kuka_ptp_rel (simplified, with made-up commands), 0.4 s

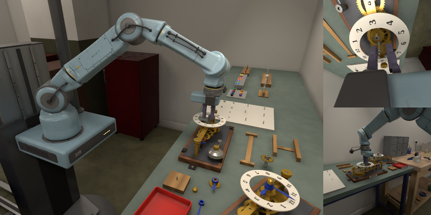R joints -31 48 -24 73 -2 74 76, 649 196 106, 1 -1 -100, -100 1 -1, 18. Torso joints 533. Base. Camera 781 -530 461, -39 83 -41, 91 42 0

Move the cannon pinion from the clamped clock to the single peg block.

PTP_REL {A1 0.07, A2 0.02, A3 0.00, A4 0.00, A5 0.01, A6 -0.04, A7 -0.06}
GRIP(0.4)
